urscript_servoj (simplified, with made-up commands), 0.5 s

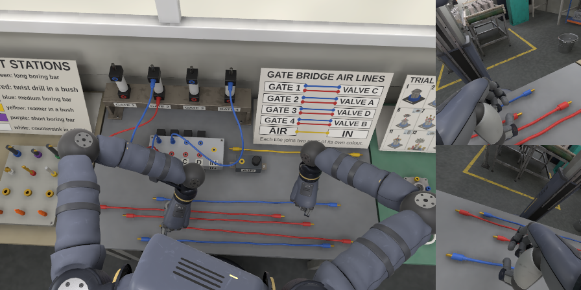R joints 95 55 -124 104 106 -83 -119, 382 -329 78, 11 -23 -97, -96 25 -16, 6, tips 18 31 107, 18 62 108, 6 43 74, -10 40 66, -21 39 60. L joints 90 17 -124 108 -65 82 86, 298 136 75, 5 38 -92, 100 -6 3, 7, tips 17 -31 106, 18 -63 108, 6 -43 74, -10 -41 66, -22 -39 60. Torso joints 747. Base. Camera 82 -48 1191, 40 2 -92, 5 -100 0
right: servoj([1.6589, 0.9600, -2.1581, 1.8109, 1.8508, -1.4480, -2.0695])
right: rq_move(238)
right: set_thumb([0.018, 0.031, 0.107])
right: set_index([0.018, 0.062, 0.108])
right: set_middle([0.006, 0.043, 0.074])
right: set_ring([-0.010, 0.040, 0.066])
right: set_little([-0.021, 0.039, 0.060])
left: servoj([1.5778, 0.2907, -2.1567, 1.8817, -1.1301, 1.4271, 1.4985])
left: rq_move(236)
left: set_thumb([0.017, -0.031, 0.106])
left: set_index([0.018, -0.063, 0.108])
left: set_middle([0.006, -0.043, 0.074])
left: set_ring([-0.010, -0.041, 0.066])
left: set_little([-0.022, -0.039, 0.060])
set_torso([0.747])
set_base([0.000, 0.000, 0.0000])

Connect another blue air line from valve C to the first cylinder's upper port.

right: servoj([1.5576, 0.8510, -2.1891, 1.6141, 1.7641, -1.6116, -2.2394])
right: rq_move(237)
right: set_thumb([0.018, 0.031, 0.106])
right: set_little([-0.021, 0.039, 0.059])
left: servoj([1.5042, 0.2338, -2.1598, 1.5415, -1.0811, 1.5185, 1.3130])
left: set_thumb([0.017, -0.030, 0.106])
left: set_little([-0.021, -0.039, 0.059])
set_torso([0.744])
